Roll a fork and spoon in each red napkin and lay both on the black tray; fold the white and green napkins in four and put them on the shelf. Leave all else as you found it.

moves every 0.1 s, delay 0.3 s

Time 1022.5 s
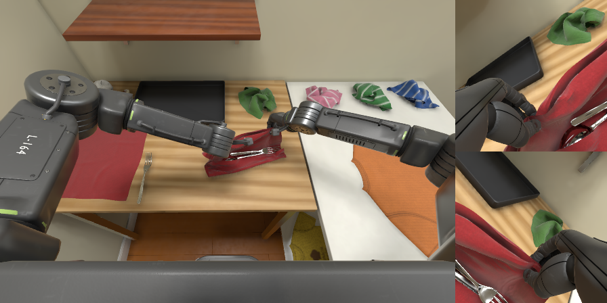C557 R541638358493600498474500596000t514543600i516553605m503549604r489546602l476548591e605572289 L496638343508600502524500403000t514461601i517450606m503456603r490458602l477457592e431560311 E500557

R500498497 L500498497500500499500
R501497496 L500497496
R501495494 L501495494501501499500e501495501
R501494493e504495499 L501494492501501499500e501491500
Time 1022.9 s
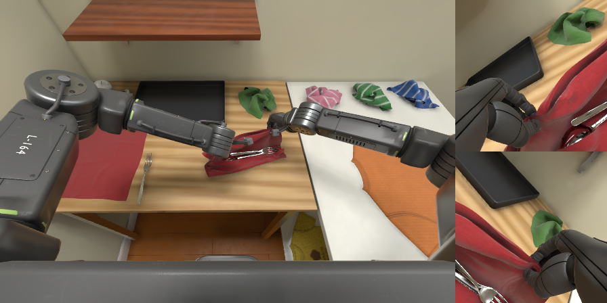C557 R541638357493600498474500596000t514543600i516553605m503549604r489546602l476548591e605573288 L496638343508600502524500403000t514461601i517450606m503456603r490458602l477457592e431560311 E500557

R501493492e504494498 L501494491e502489502
R501493491 L501494492500501499500e503488502
R501495492500501500500 L501495493
R501496494 L501495494500501499500
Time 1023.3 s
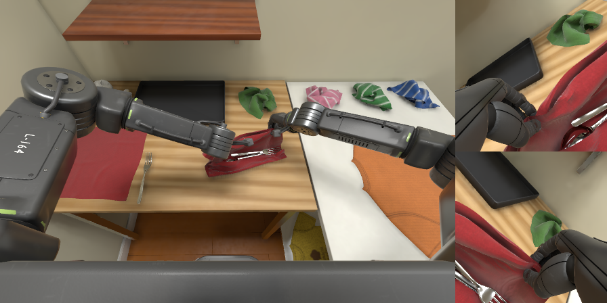C557 R541636356493600499474500596000t514543600i516553605m503549604r489546602l476548591e607571287 L497636341509600503524501403000t514461601i517450606m503456603r490458602l477457592e431557311 E500557

R500497496
hold
R499499498
hold
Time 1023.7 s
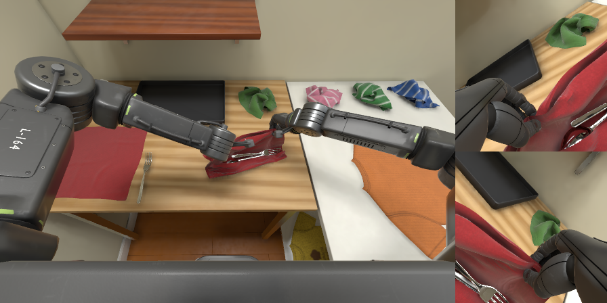C557 R542634354493600499474499597000t514543600i516553605m503549604r489546602l476548591e608570286 L497634340510599503523501403000t514461601i517450606m503456603r490458602l477457592e432554312 E500557

hold
hold
hold
R501500495501500501500 L500500495500501499500
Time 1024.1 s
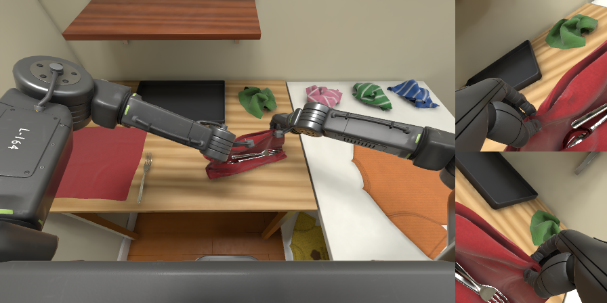C557 R542634353493600499474500597000t514543600i516553605m503549604r489546602l476548591e608570286 L497634339510599503522500403000t514461601i517450606m503456603r490458602l477457592e431554312 E500557

R502501491503500501500 L501502491501502499500
R504503486504500501500 L503503486502503499500
R504503483505499501500 L504504483502503499500
R505505481506499502500 L505505481502503498500
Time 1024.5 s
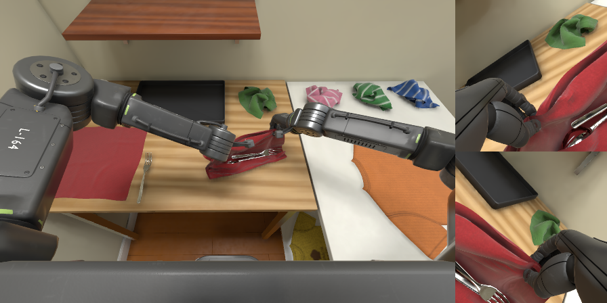C557 R542634353493600499474499597000t514543600i516553605m503549604r489546602l476548591e609570286 L497634339511599503522500403000t514461601i517450606m503456603r490458602l477457592e431554312 E500557

R505505480506500502500 L505505480502504498500
R505507481506500502500 L505506481502504498500e502508499
R505507482506500501500 L504507482503504498500e503505500
R504508484506500501500 L503508484503504498500
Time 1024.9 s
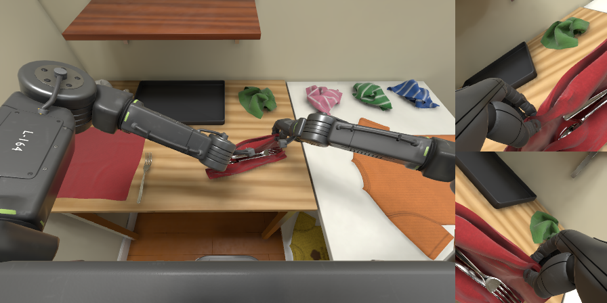C557 R544635348491600504474493596000t514543600i516553605m503549604r489546602l476548591e612572281 L499635334512599505519502402000t514461601i517450606m503456603r490458602l477457592e431557311 E500557

R504510485506500501500 L503510485503505498500
R503511486506500502500 L503511487502505498500
R502512487506500502500 L502513488502505497500
R503514488506500502500 L502514489502505497500
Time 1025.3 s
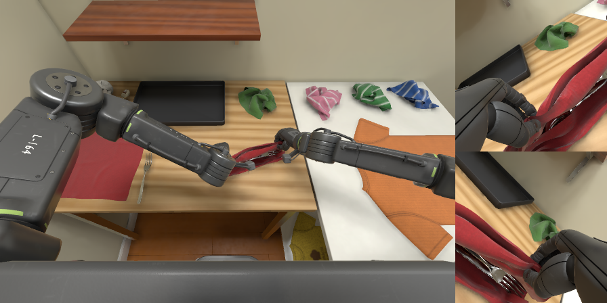C557 R546639343490599512474486596000t514543600i516553605m503549604r489546602l476548591e615574275 L501639329515599507514505401000t514460601i517450606m503456603r490458602l477457592e432560311 E500557

R502515488505500502500 L502515489503505497500
R502516490505500501500 L502515490503504498500
R502516491505500501500 L501516491502504498500
R501517493505500501500 L501516493502503499500e503511498
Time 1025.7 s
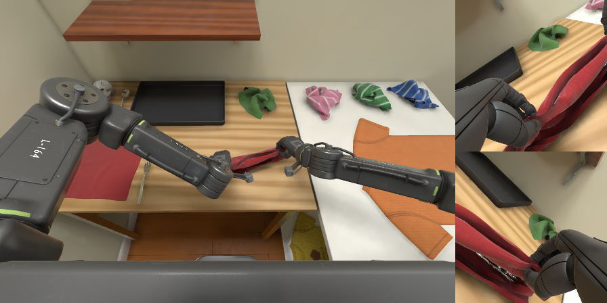C557 R547643339487597519475478594000t514543600i516553605m503549604r489546602l476548591e617577269 L502643324518598509508507401000t514460601i517450606m503456603r490458602l477457592e432564311 E500557

R501517494505500501500 L500517494502503499500e504511498
R500517495505500501500 L500517495503503499500
R500517495504500501500e496511495 L500517496e498517494
R500515496504500501500e496509496 L500515497502502499500e495519492
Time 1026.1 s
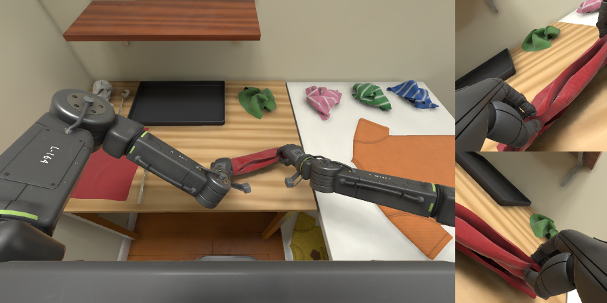C557 R548650336486596525475472593000t514543600i516553605m503549604r489546602l476548591e617583265 L503649322521597511503510401000t514460601i517450606m503456603r490458602l477457592e433570310 E500557

R500512496503500501500 L499512497e494518492
R499507497 L498508497501501499500
R499503498 L499503498
hold
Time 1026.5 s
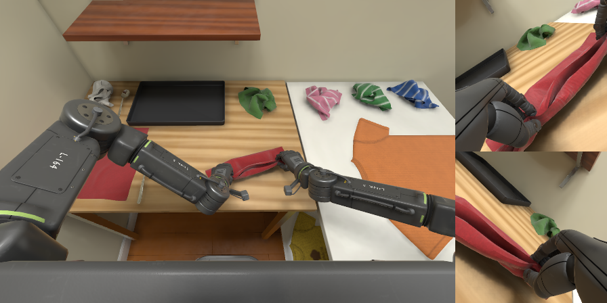C557 R548656335484594530475467591000t514543600i516553605m503549604r489546602l476548591e615586263 L503655321522597512501513401000t514460601i517450606m503456603r490458602l477457592e432576307 E500557

hold
hold
Lt503475485i499523490
Lt502482491i499519493m501504499r500499500l500499500
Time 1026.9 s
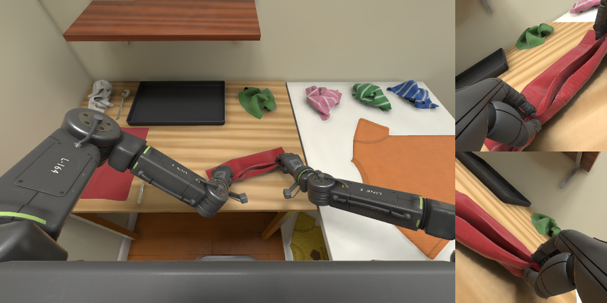C557 R548657334484594531476466591000t514543600i516553605m503549604r489546602l476548591e615587263 L503657320523597513500513401000t514460601i517450606m503456603r490458602l477457592e432577307 E500557

Rt503519488i501480492 Lt500497499i500509497m501499501r500495500l500495500e496505497
R500498498t503517490i501482493m501495498 Lt499508503i501503499m501496502r500493500l500494500
Rt502515492i499483494 L499499498t498511503i502502499m500495502r500493500
R500498497t500508496i496486495m501498499r500501500l500501500 L499499497t497513503i501500499m500493502r500495500l500495500
Rt499494502i498494498m500502500r500504500l500504500 L500499497t499507501m500497500
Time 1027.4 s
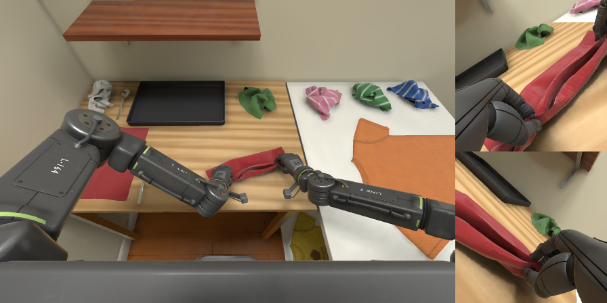C557 R548657334484594531476466591000t515544600i520553605m503548603r489546602l476548591e615587263 L503657320523597513500513401000t515461602i516449606m503456604r490456602l477454592e432577307 E500557

R500499497t499483505i499499500m500505502r500507500l500507500 L500499497t500505500i501496500m500496500r500496500l500495500
R500499497t499482505l500505500 L500499497t500501499i500498500m500499499r500498500l500497500
R500498496t499481503i500504500m500507501r500506500l501506500 L500499497t500503500i500495500m500495500r500495500l500495500
R500498496t499493501i500502500m500502500r500502500l501502500 L500499496t500501500i500498500m500498500r500498500l500498500
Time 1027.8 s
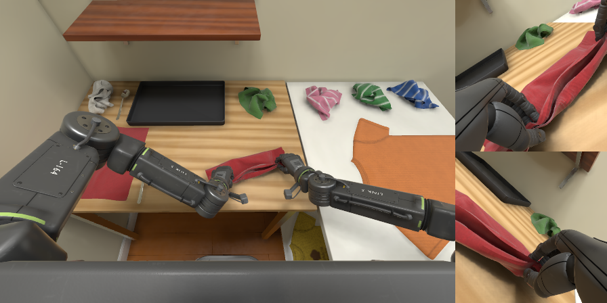C557 R548657334484594531476466591000t513538601i518551605m503550604r489550602l476551591e616587262 L504656320523597513500513401012t512473605i518450605m503449605r490449602l477448592e431578306 E500557

R500498496t500494500i500506500m500505500r500505500l500506500 L500499496t500505500i500494500m500494500r500494500l500495500
R500498497t500499500i500503500m500502500r500503500l500503500 L500499496t500502500i500498500m500498500r500498500l500498500
R500498497t500495500i500506500m500506500r500506500l500506500 L500499497t500506500i500494500m500494500r500494500l500494500
R500498497t500498500i500502500m500502500r500502500l500502500 L500498497t500503500i500498500m500498500r500498500l500498500
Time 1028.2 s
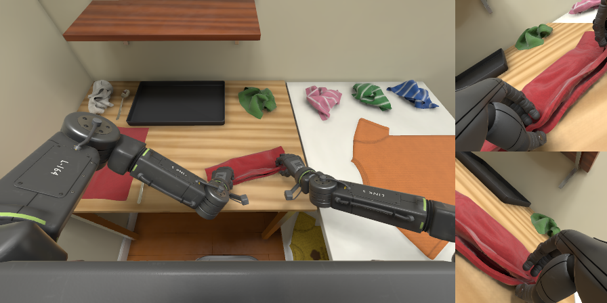C557 R549656333484594531476466591019t512523605i518555605m503555605r489555602l477557592e616586261 L504656319523597513500513401018t512476605i518445605m503445605r489445602l477443592e431579306 E500557

R500497496t500494500i500505500m500505500r500506500l500506500 L500498497t500507500i500494500m500494500r500494500l500494500
R500496496t500498500i500502500m500501500r500502500l500502500 L500497497t500502500i500498500m500499500r500499500l500498500
R499494496t500494500i500506500m500506500r500506500l500506500 L500495497t500506500i500494500m500494500r500494500l500494500
R499491497t500498500i500502500m500502500r500501500l500501500 L500491496t500502500i500498500m500498500r500498500l500498500
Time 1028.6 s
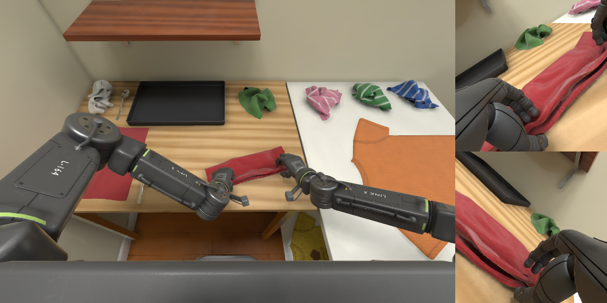C557 R549656332484594531476466591028t512519604i518560605m503560605r489560602l477562592e616586261 L504656318523597513500513401028t512481604i518441605m503440605r489440602l477439592e431579306 E500557

R499486497t500494500i500506500m500506500r500506500l500505500 L500486496t500506500i500494500m500494500r500494500l500494500
R500482497t500498500i500501500m500502500r500502500l500502500 L500481496t500502500i500498500m500499500r500498500l500498500e499489504
R501479497t500493500i500506500m500506500r500507500l500507500 L500478497t500507500i500494500m500494500r500494500l501495500e499486505
R501478498t500498500i500502500m500501500r500502500l500502500 L499477498t500502500i500499500m500498500r500498500l500499499
